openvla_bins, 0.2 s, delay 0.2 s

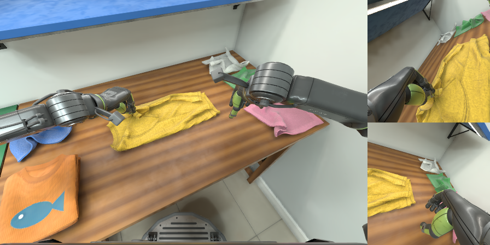R 163 -45 523, -10 59 80, 29 -76 59, 37, tips 15 21 124, 21 73 126, 4 73 125, -13 73 122, -28 75 109. L -188 -43 562, 11 38 92, -32 89 -33, 0, tips 15 -44 124, 22 -49 125, 3 -51 127, -13 -47 122, -28 -49 110. Base. Head 0 52. Camera 487, 0 -62 -78

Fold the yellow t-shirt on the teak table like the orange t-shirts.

128 128 128 128 128 128 97 128 128 128 128 128 128 128 128 128 128 128 128 128 128 128 130 135 132 122 126 130 0 128 128 128 128 128 128 128 128 128 128 128 128 128 128 128 128 128 128 128 128
